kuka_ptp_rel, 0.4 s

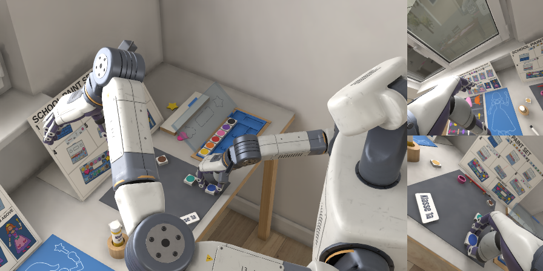R joints -14 43 -7 118 14 -66 46, 433 -355 17, 0 0 -100, 95 -30 0, 25, tips 15 25 124, 24 65 126, 6 66 125, -10 40 63, -21 39 57. L joints 109 9 -73 70 69 -97 57, 625 -10 518, 0 0 -100, -100 0 0, 96, tips 15 12 123, 21 -106 124, 4 -106 125, -13 -107 122, -28 -104 102. Torso joints 659. Base. Camera 204 746 1310, 16 -70 -69, -98 -21 -1

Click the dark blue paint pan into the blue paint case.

R: PTP_REL {A1 -5.76, A2 4.46, A3 7.16, A4 2.17, A5 3.10, A6 2.16, A7 -0.34}
R: GRIP(9.9)
R: SET_thumb({thumb_x 0.7, thumb_y 0.9, thumb_z -0.1})
R: SET_ring({ring_x 0.1, ring_y -0.2, ring_z -3.0})
R: SET_little({little_x -0.4, little_y 0.2, little_z -2.2})
L: PTP_REL {A1 0.02, A2 -0.05, A3 -0.01, A4 -0.02, A5 0.00, A6 -0.02, A7 0.02}
